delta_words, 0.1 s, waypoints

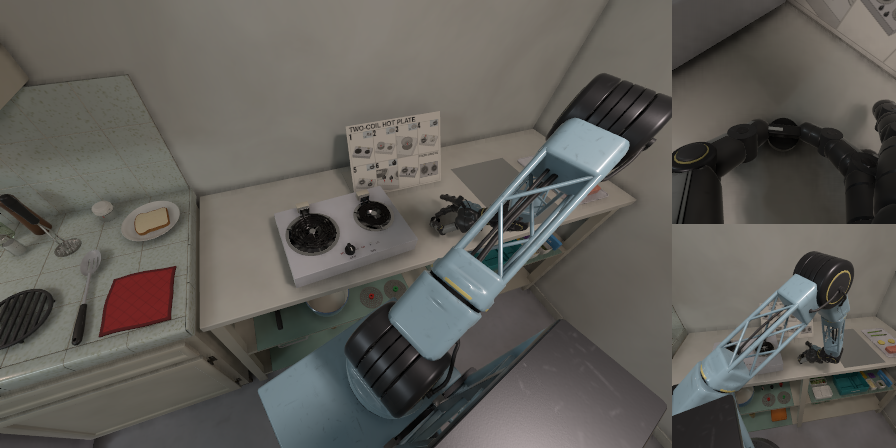R 402 816 718, -56 65 51, 57 -15 81, 28, tips 0 -27 175, 30 98 175, 0 25 177, -30 98 175. Camera 842, 0 76 65, 100 0 0

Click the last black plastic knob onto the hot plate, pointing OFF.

R up 15 tipaway 0 open 3t500499500i500501499m500501500r500501499
